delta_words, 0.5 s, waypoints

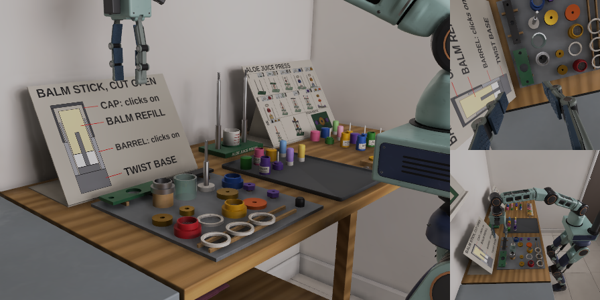R -213 133 1149, 0 100 0, 75 0 -66, 68. Base. Camera 441, 0 26 97, 100 -1 0

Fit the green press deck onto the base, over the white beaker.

R right 0 B500513500
